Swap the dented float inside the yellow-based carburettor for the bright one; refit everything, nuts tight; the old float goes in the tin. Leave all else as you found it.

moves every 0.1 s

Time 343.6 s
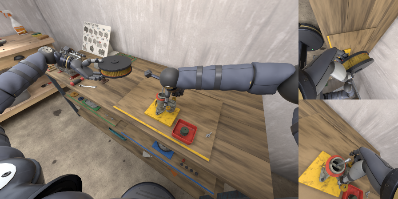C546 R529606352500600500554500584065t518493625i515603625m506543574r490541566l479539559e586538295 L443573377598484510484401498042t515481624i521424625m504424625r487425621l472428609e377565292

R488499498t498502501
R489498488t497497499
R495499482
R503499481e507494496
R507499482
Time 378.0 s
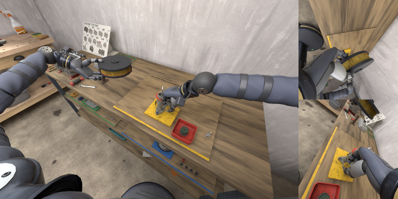C546 R524605337500600500430500571007t515532625i515563625m507545562r490543556l478542551e610541281 L443573377598484509484401498042t515481624i521424625m504424625r487425621l472428609e377565293

Rt503507498i501494498 Lt499478494
Rt500499500i500501500
Rt500498500i500502500 Lr500504499
Rt501497500i500503500
Rt501497500i500504500
Rt501494500i500505500m500499504r500498503l501498502
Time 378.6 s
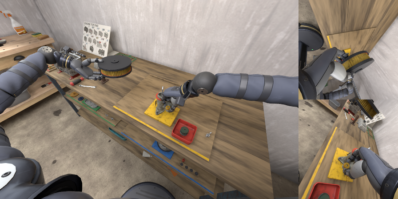C546 R524605337500600500430500571014t515528625i515567625m507545563r490543556l478542551e610540281 L443573377598484509484401498042t515481624i521424625m504424625r488425621l472428609e377565293

Rt500496500i500502500m500498507r500497504l500499503
Ri500501500m500499508r500498506l501498505
Rm499500506r500500504l500499503
Rm499500502r500500503
Rm500500502r500500502l500500502
R501499499m500500502r500500502
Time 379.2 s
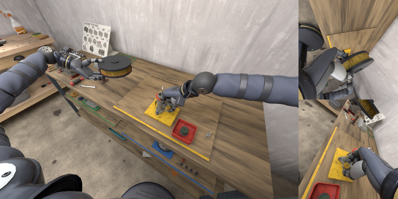C546 R524605337500600500430500571017t515524625i515569625m506543572r490540563l478540556e610540281 L443573377598484509484401498042t515481624i521424625m504424625r488425621l472428609e377565293

R502490498r500500502
R506480497m500500502r500500502l501500502
R520481490500503500500e515488482
R537490482500506500500e526492470
R548496477500507500500l500499501 L508498495
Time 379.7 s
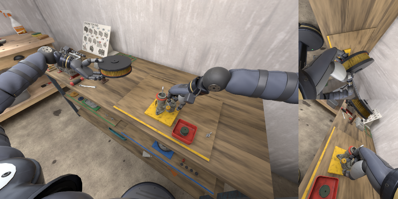C546 R530599334500600500432500573017t515524625i515569625m506543574r490540566l479540559e617537273 L443573377598484509484401498042t515481624i521424625m504424625r488425621l472428609e378565292

R550498476500507500500 L518498491
R550498476500507500500 L529498487501500499500
R549498477499507499500e528506451 L536498484
R548498477499508499500e523505450 L543499480501500498500
R548499477500508500500 L546499478
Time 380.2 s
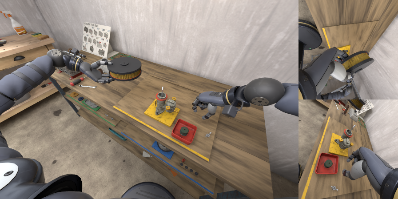C546 R558598321500600500444500583017t515524625i515569625m506543574r490540566l478539560e632540248 L458573370598483509483401497042t515481624i521424625m504424625r488425621l472428609e376565290

R544510478500506500500 L548499477501500498500
R537524482499505500500 L549498477
R523538489 L549499478
R509546496500502499500 L548499479501500498500
R502541500 L548499479
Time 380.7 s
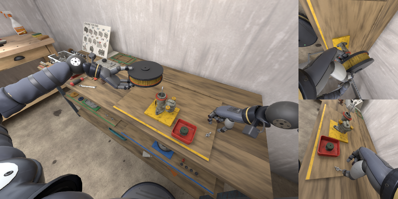C546 R574612313500600500451500587017t515524625i515569625m506543574r490540566l478539560e637550232 L484573358598481509482402496042t515481624i521424625m504424625r488425621l472428609e378568294

R500530500500500500500e499505507 L547500479e512502517
R500516499 L540507481501500498500e512504515
L529516486t498478495
L515525492
R499499500 L505527497
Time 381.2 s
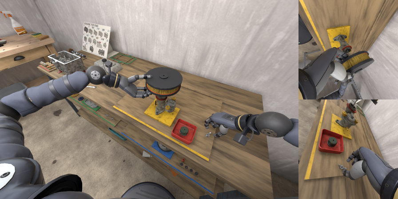C546 R574621313500600500451500587017t515524625i515569625m506543574r490540566l478539560e637551234 L502577350597480509480402495042t515481624i521424625m504424625r488425621l472428609e384571300

L500524500
L500519500t499478494
L500511500
hold
hold
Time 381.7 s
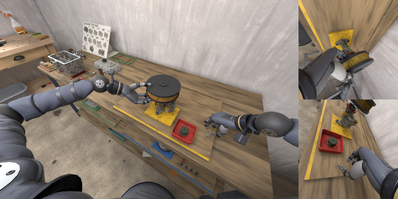C546 R574621313500600500451500587017t515524625i515569625m506543574r490540566l478539560e637551234 L502588350597480509480402495042t515481624i521424625m504424625r488425621l472428609e384574299

L500498499
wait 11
Lm500508499
hold
hold
hold
Lr500503500
hold
hold
Lm500509498r500504499
hold
hold
hold
hold
hold
hold
hold
hold
hold
hold
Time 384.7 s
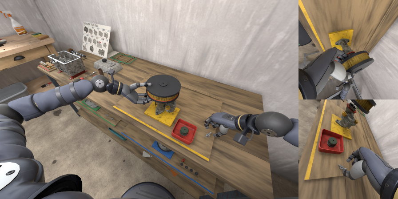C546 R574621313500600500451500587017t515524625i515569625m506543574r490540566l478539560e637551234 L502588350598480509480402495042t515480624i521424625m504424625r487425622l472428609e384574299

L500501499
L500503500500500500500
L499504500
L499504500
L500505499
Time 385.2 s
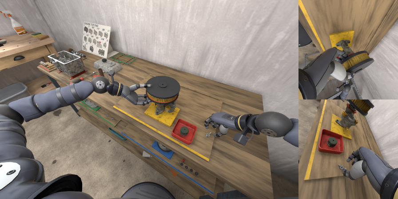C546 R574621313500600500451500587017t515524625i515569625m506543574r490540566l478539560e637551234 L502590350598481509481402495042t515480624i521424625m504424625r487425622l472428609e384575299

L500504499
L500504499
L500504500
L500505500
L500505500
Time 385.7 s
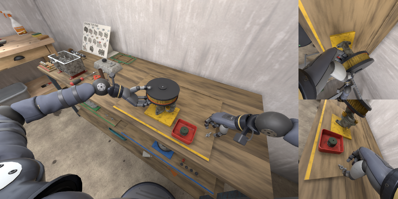C546 R574621313500600500451500587017t515524625i515569625m506543574r490540566l478539560e637551234 L502593350598481509481402495042t515481624i521424625m504424625r487425622l472428609e384576299

L500503500
L500504499
L500504499t499478495
L500504499501500499500
L500503500
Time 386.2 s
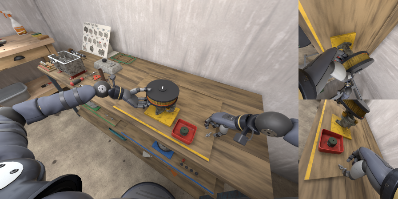C546 R574621313500600500451500587017t515524625i515569625m506543574r490540566l478539560e637551234 L502596350598480509481402494042t515481624i521424625m504424625r487425622l472428609e384577299

L500502500
hold
hold
hold
hold
hold
hold
Ll500501500
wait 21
Lm501509497
hold
hold
Lm500508498r500503500
hold
hold
hold
hold
Lr501504499
hold
hold
Lr500503500
hold
hold
Lr500504499
hold
hold
hold
Lr500503500
hold
hold
hold
Lr501504499
hold
hold
Lr500503499
hold
R500503500
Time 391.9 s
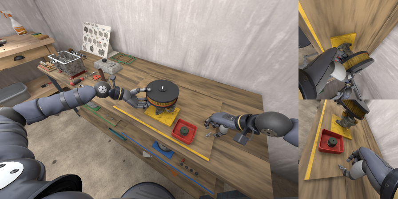C546 R574621313500600500451500587017t515524625i515569625m506543574r490540566l478539560e637551234 L502596350598480509481402494042t515481624i521424625m504424625r487425621l472428609e384577299

R500513499500498500500
R500521498500497500500
R500521498
R500516499 Lr500503500
R500509500
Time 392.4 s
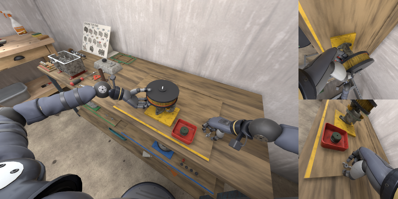C546 R574630313500600500449500586017t515524625i515569625m506543574r490540566l478539560e637554236 L502596350598480509481402494042t515481624i521424625m504424625r487425622l472428609e384577299

hold
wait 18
Rt500501500
Rt500506500i500496500
hold
Rt500505500i500496500
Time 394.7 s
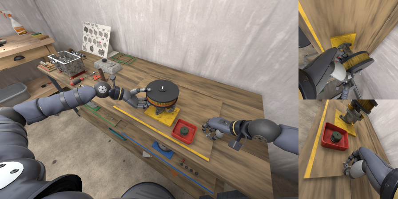C546 R574630313500600500449500586011t515529625i516566625m506543574r490540566l478539560e637554236 L502596350598480509481402494042t515481624i521424625m504424625r487425622l472428609e384577299

Rt500505500i500496500
Rt500504500i500496500
Rt500505500i500496500
Rt500505500i500495500
Rt500501500i500497500
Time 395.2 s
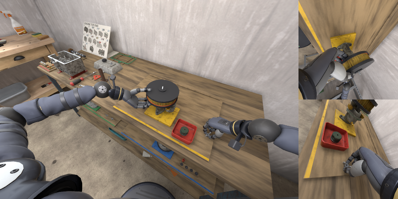C546 R574630313500600500449500586004t515534625i515562626m506543574r490540566l478539560e637554236 L502596350598480509481402494042t515481624i521424625m504424625r487425622l472428609e384577299

Rt500505498i500496498m500500499l500500499
Rt500509497i501492497m500500497r500500497l501500498
Rt501513496i502490497l501500497
Ri502490497m500500497r500500497
Ri502489497m500500497r500500497l501501497
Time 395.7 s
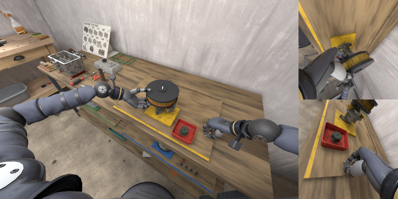C546 R574630313500600500449500586002t515535624i516561625m506543571r490540563l479539557e637554236 L502596350598480509481402494042t515481624i521424625m504424625r487425622l472428609e384577299

Rm500500497r500500497
Rm500500497r500500497l501500498
Rm500500497r500500497l500500498
Lr500504499
Rm500500497r500501497l500500498
hold
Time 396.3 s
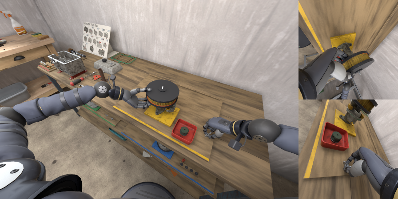C546 R574630313500600500449500586002t515535624i516561625m507544566r490540558l479540553e637554236 L502596350598480509481402494042t515481624i521424625m504424625r487425622l472428609e384577299

Rm500500497l500501499
Lr500503500
R500491499m500501498r499501499l500501499
R500478499
R500464500
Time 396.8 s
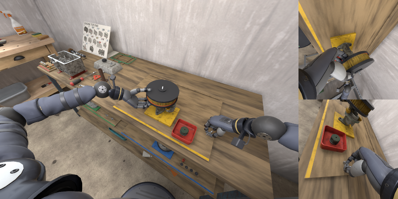C546 R574626312500600500448500586002t515535624i516561625m507544563r490542556l478541551e637553234 L502596350598480509481402494042t515481624i521424625m504424625r487425622l472428609e384577299

R500452500m500501500r500502499l500501499e501483490 Lr501504499
R499446500
R499444500 Lr500504499
R499445500 Lr500503499
R498445501
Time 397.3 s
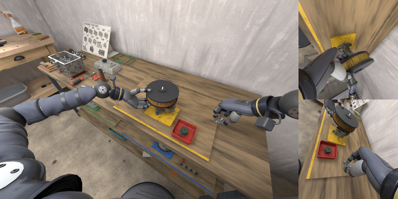C546 R574599313500600500449500586003t515535624i516561625m507545562r490543555l478542550e637546230 L502597350598480509481402494042t515481624i521424625m504424625r487425621l472428609e385578299

R491448506500501500500
R481452513500502500500e492475523
R471463520499504500500e486469535
R462477526499507500500
R456489530500508500500
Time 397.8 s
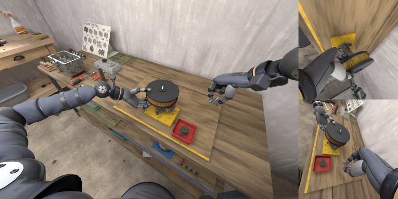C546 R560576322500600499455501590003t515535624i516561625m507545562r490543555l478542550e632532244 L502596350598480509481402494042t515481624i521424625m504424625r487425621l472428609e384577299

R454496531501508500500
R454499531501507500500e467479549
R454500531501507500500e463480546 L500499499
R454500531501508500500e460483543
R455500531500508500500e457488541
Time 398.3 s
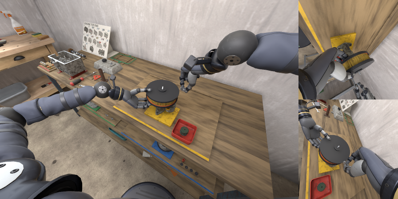C546 R535576339500600500468500595003t515535624i516561625m507545562r490543555l478542550e613522270 L502596350598480509481402494042t515481624i521424625m504424625r487425621l472428609e384577299

R456499531500507500500e456491537
R456499530501507500500e454493533
R463502524501506500500e461497526
R475506516501504500500e473501517 Lt500478494
R488505508 Lr500503500
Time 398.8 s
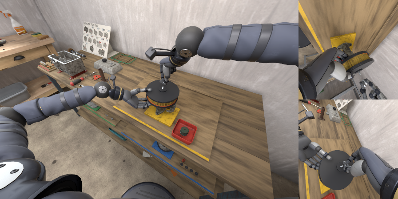C546 R518577352501600499478501597003t515535624i516561625m507545562r490543555l478542550e592519286 L502596350598480509481402494042t515481624i521424625m504424625r487425621l472428609e385577299

R496502502501501501500
R500500500
hold
hold
hold
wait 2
